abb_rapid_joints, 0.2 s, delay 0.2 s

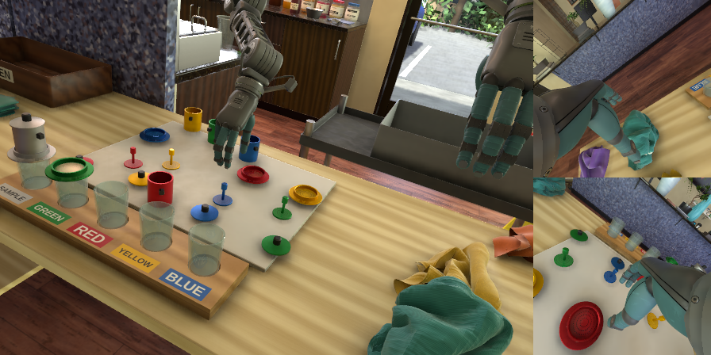R joints -11 37 -32 113 -4 -55 49, 391 -209 81, 0 0 -100, 100 1 0, 71, tips 15 3 124, 24 90 125, 6 90 125, -10 40 66. L joints 61 50 -69 104 41 -69 56, 596 206 323, 0 0 -100, -100 0 0, 96, tips 15 12 123, 21 -106 124, 4 -106 125, -13 -107 122. Torso joints 548. Camera 1085 153 471, -81 -32 -49, -44 88 15
T_ROB_R: MoveAbsJ [-11.4,37.3,-32.1,113.0,-3.6,-54.9,49.1], vmax, fine, tool0;
T_ROB_R: g_MoveTo 71.1;
T_ROB_R: Set_thumb [15.1,3.5,124.4];
T_ROB_R: Set_index [23.9,89.5,125.2];
T_ROB_R: Set_middle [5.9,89.7,125.2];
T_ROB_R: Set_ring [-9.8,40.2,66.2];
T_ROB_L: MoveAbsJ [60.5,49.5,-69.4,104.2,41.5,-69.5,55.9], vmax, fine, tool0;
T_ROB_L: g_MoveTo 96.0;
T_ROB_L: Set_thumb [15.1,12.0,123.1];
T_ROB_L: Set_index [21.1,-105.7,124.2];
T_ROB_L: Set_middle [4.0,-106.2,125.3];
T_ROB_L: Set_ring [-12.5,-106.9,121.6];
Set_torso [547.6];

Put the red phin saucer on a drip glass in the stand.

T_ROB_R: MoveAbsJ [-16.6,34.8,-35.6,112.8,-13.0,-52.5,53.1], vmax, fine, tool0;
T_ROB_R: Set_thumb [15.4,3.5,124.4];
T_ROB_R: Set_index [23.3,90.1,124.9];
T_ROB_R: Set_middle [5.9,89.5,125.1];
T_ROB_R: Set_ring [-9.7,40.2,66.3];
T_ROB_L: MoveAbsJ [60.6,49.4,-69.4,104.2,41.4,-69.5,56.0], vmax, fine, tool0;
